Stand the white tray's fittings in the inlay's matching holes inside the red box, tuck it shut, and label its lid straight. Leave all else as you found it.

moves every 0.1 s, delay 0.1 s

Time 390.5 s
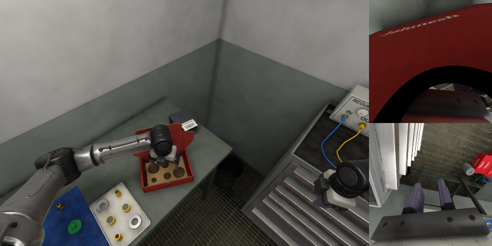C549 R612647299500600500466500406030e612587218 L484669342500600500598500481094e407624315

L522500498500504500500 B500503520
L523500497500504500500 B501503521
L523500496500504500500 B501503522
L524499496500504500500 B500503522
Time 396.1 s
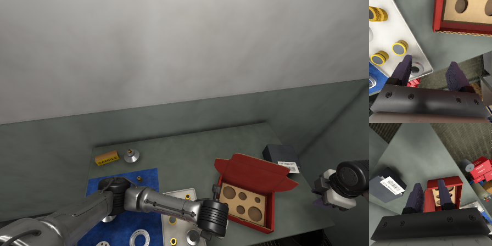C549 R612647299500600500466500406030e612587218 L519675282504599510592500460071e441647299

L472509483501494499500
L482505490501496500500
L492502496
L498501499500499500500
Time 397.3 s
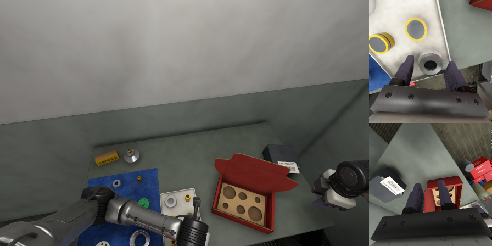C549 R612647299500600500466500406030e612587218 L510684277504599512594500467063e430650294

L500503500
hold
L500501500
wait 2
L500492501
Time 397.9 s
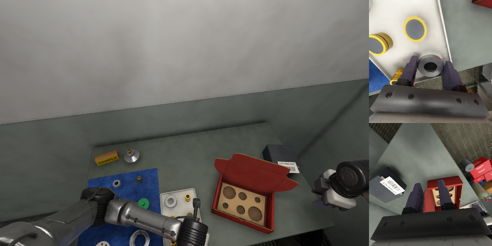C549 R612647299500600500466500406030e612587218 L510685277504599512594500467051e430650294

L502483503e505496508
L511474514
L520469525
L527469534e526485520
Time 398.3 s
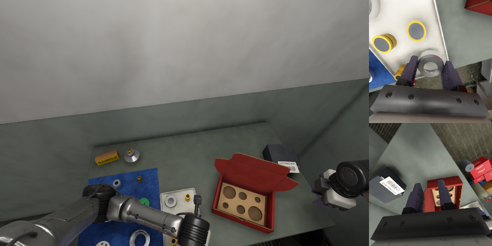C549 R612647299500600500466500406030e612587218 L513677281504599512594500466051e436647299

L530474538e528476529
L532479540e529475528
L535483540e529480519
L539491537e532485511
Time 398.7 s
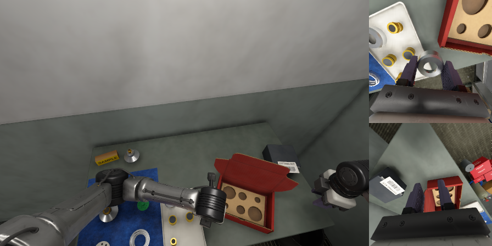C549 R612647299500600500466500406030e612587218 L526666297504599512594500467051e448638309

L542500535e534486506
L543506533
L540511531
L528521521
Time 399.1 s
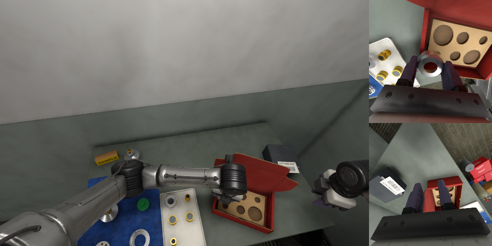C549 R612647299500600500466500406030e612587218 L544667312504599511594500467051e463632310

L515530511
L505531503
L501524500
L499513500
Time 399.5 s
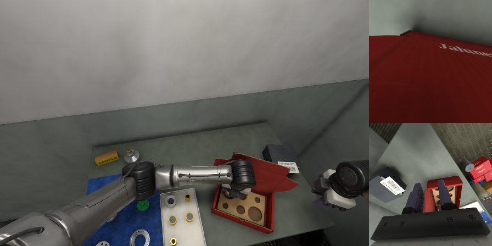C549 R612647299500600500466500406030e612587218 L550678317504599511594500467051e467634307

hold
hold
hold
L499503501
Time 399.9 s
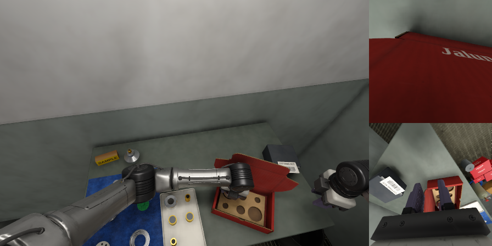C549 R612647299500600500466500406030e612587218 L550680317504599512594500467051e466634307

L499506501
L499509501
L500509500
L500507500
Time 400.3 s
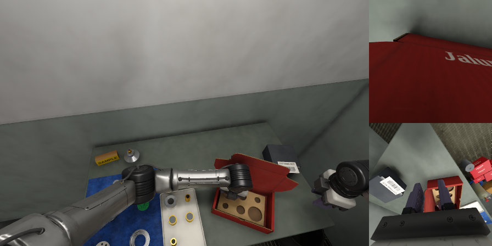C549 R612647299500600500466500406030e612587218 L550683317504599512594500467051e466635306

L500504500500500500510
L500503500500500500506
hold
hold
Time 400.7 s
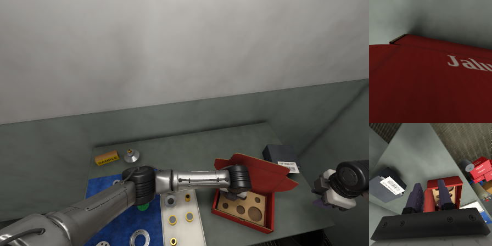C549 R612647299500600500466500406030e612587218 L549685317504599512594500467052e466636306

hold
hold
L500500500
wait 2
L500491500
L499481499500500500484
